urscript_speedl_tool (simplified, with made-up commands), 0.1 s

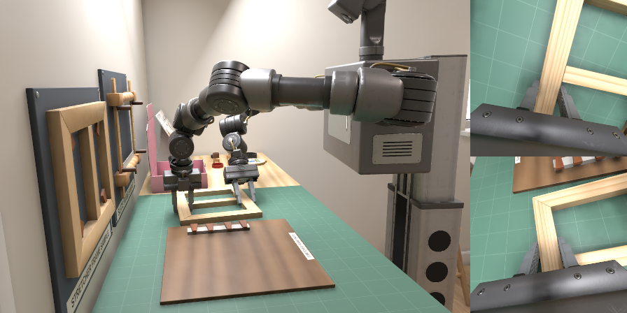R 27 369 1140, 16 76 -63, -97 1 -23, 36. L -171 371 1093, -5 98 17, 97 1 23, 36. Base. Camera 388, 0 19 98, 100 3 0

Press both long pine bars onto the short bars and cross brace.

right: speedl(in_tool([0.003, -0.005, -0.004, 0.00, 0.00, 0.00]), a=5)
right: rq_move(255)
left: speedl(in_tool([-0.001, -0.001, -0.005, 0.00, 0.00, 0.00]), a=5)
left: rq_move(196)
set_base([0.000, 0.000, 0.00])
